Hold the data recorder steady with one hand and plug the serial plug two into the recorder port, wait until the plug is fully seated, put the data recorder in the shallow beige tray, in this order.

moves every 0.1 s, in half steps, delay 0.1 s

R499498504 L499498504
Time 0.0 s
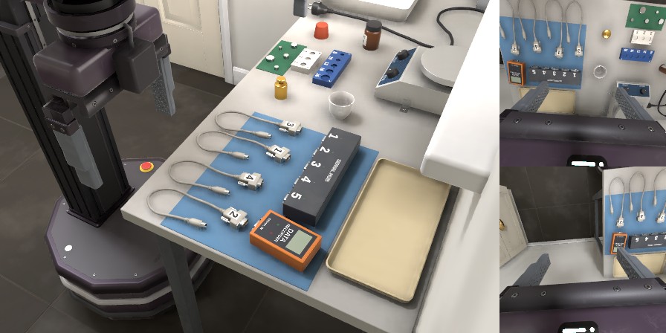C545 R467582336500600500549500587110e397500368 L525590428500600500549500587110e504515500

L499500504
L498502500498504500500
L497508495498512498500
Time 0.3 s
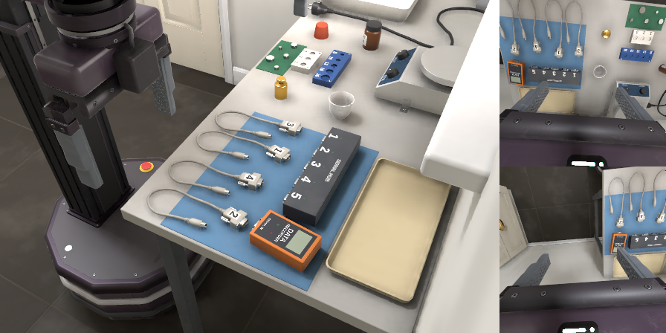C545 R467582336500600500549500587110e397500368 L525590429500600500549500587110e504515500

L496512491498518498500
L495516487497524495500e505516485
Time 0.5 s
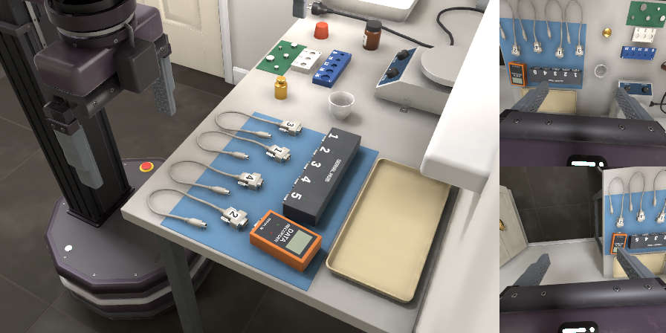C545 R467582336500600500549500587110e397500368 L524591428501600499553500585110e504515500

L496520481495532495500e509524488
L495526476495538493500e509526486
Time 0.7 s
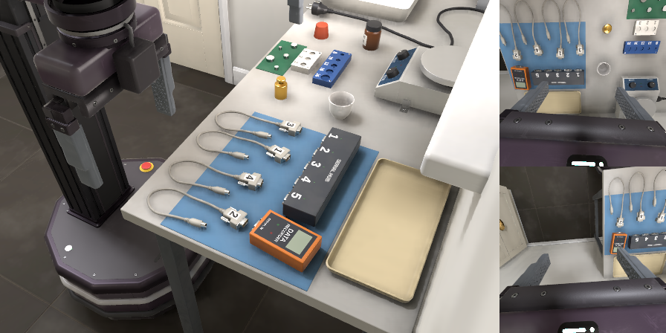C545 R467582336500600500549500587110e397500368 L524593426502600499560500580110e504516499

L492528470494544491500e508526483
L487530465494550491500e508530483
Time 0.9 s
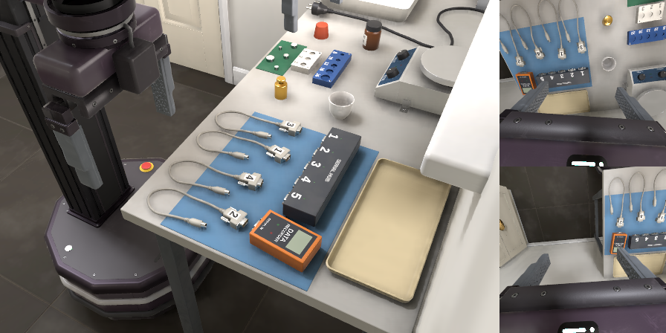C545 R467582336500600500549500587110e397500368 L524596423504600497571500570110e505519498

L484532460492556488500e508532481
L481534453490560488500e510536484
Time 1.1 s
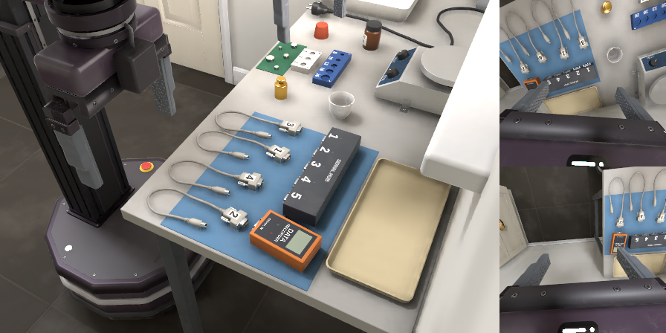C545 R467583336500600500549500587110e397500368 L522599419507600493583498555110e506522496

L478534448489562485500e508540479
L474534446489564483500e508544481
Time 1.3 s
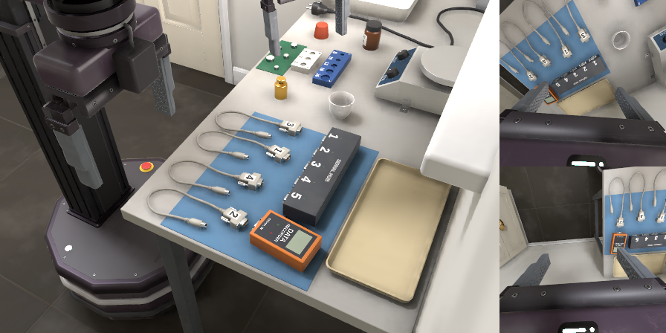C545 R467582336500600500549500587110e397500368 L521602415509599490591496540110e507525495

L471532443488568479500e508546483
L466528438486568477500e506548483
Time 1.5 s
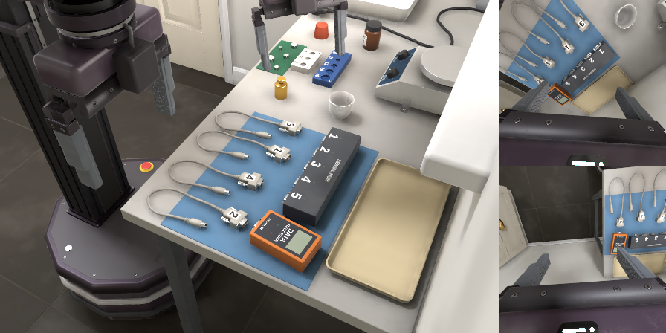C545 R467582336500600500549500587110e397500368 L518607407512598482599490511110e508530493

L462522437485568474500e505552485
L460518437485566472500e503554484
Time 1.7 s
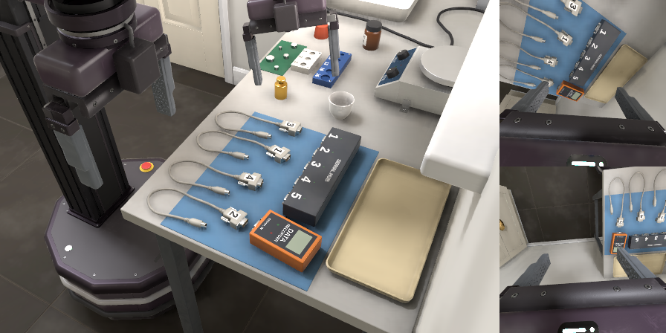C545 R467583336500600500549500587110e397500368 L514611400514595474597482486110e509535491

L460512439484564470500e503556486
L460506439484562468500e500558490
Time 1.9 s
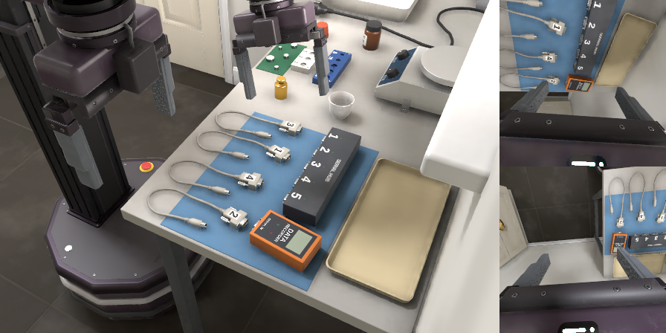C545 R467582336500600500549500587110e397500368 L510613392516592465588471463110e509541490

L459502441485558464500e497556485
L460496445483552462500e498554489
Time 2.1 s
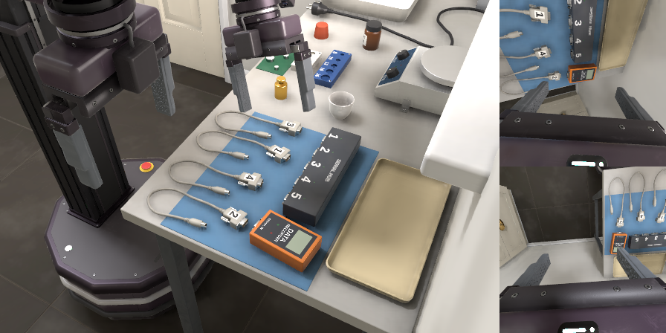C545 R467582336500600500549500587110e397500368 L506614385517588455573458445110e509547489

L465490452484548460500e497556495
L468486457486542460500e493562494
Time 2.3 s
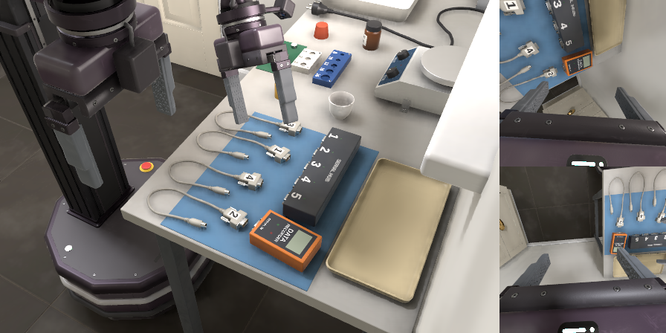C545 R467582336500600500549500587110e397500368 L501613378519582446553445435110e509552487

L473478462488536459500e488558491
L478480469492532460500e486554491
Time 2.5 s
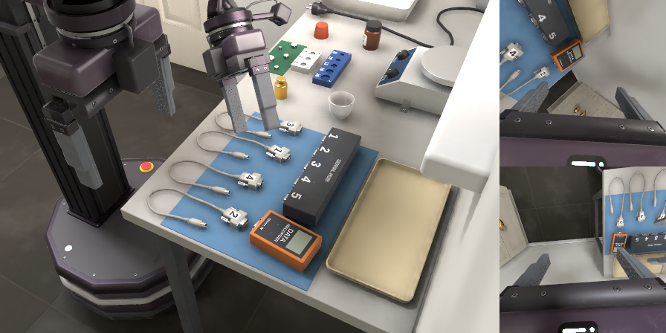C545 R467582336500600500549500587110e397500368 L498612373522576439533435431110e508559487

L485480474494528460500e487552495
L491480484496522460500e486550499
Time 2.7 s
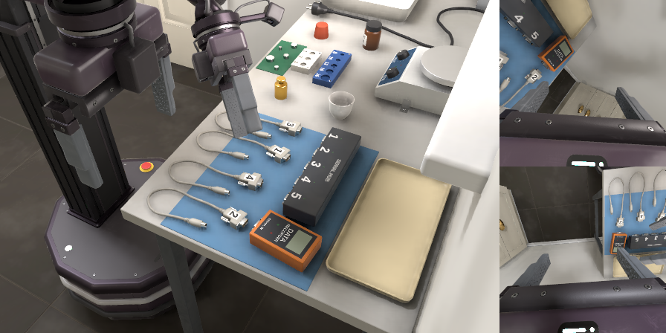C545 R467582336500600500549500587110e397500368 L495610369526570434514430430110e507565486

L494478491498518461500e485550501
L497478495499514463500e482544498
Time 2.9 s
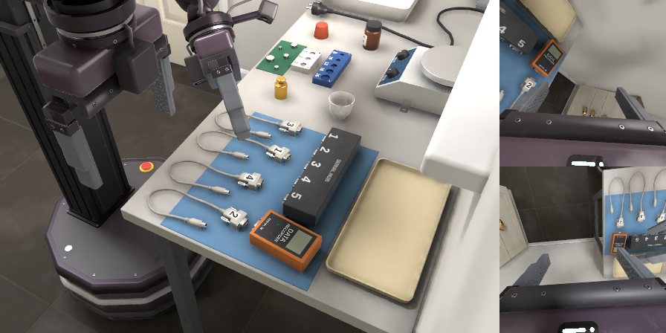C545 R467583336500600500549500587110e397500368 L495609367529567431501428431110e505571486

L502484500503510466500e484540499
L505486503506506471500e484536499
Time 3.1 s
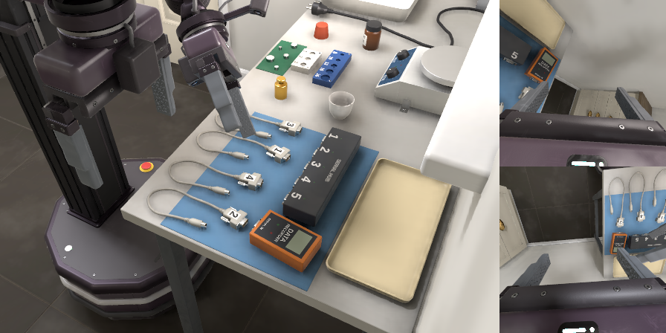C545 R467582336500600500549500587110e397500368 L494606366535561429483429431110e504576486

L507488507508504473500e484532499
L508490510509504475500e486526499
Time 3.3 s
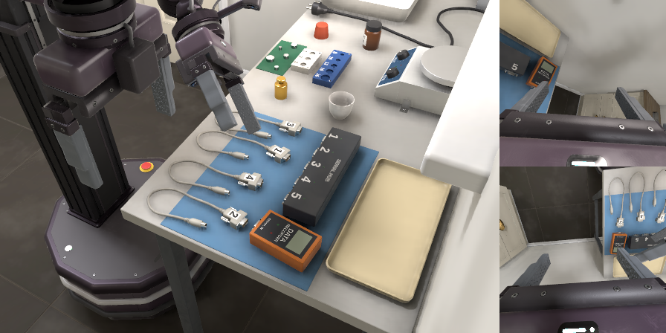C545 R467582336500600500549500587110e397500368 L495605366539559429475433431110e502580486

L510492512508504479500e485524501
L507494514508502483500e487522501
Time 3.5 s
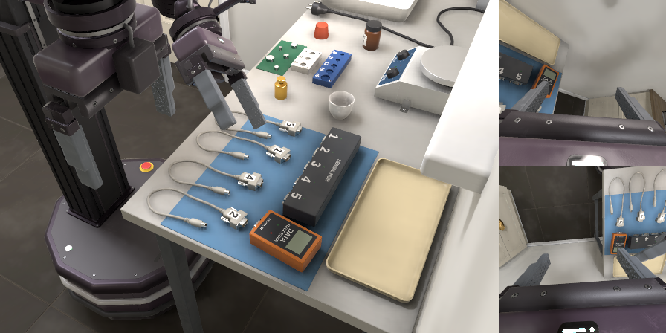C545 R467582336500600500549500587110e397500368 L496603367544557431466439428110e500583486

L507496514509500486500e490518500
L506496511508500489500e490514498
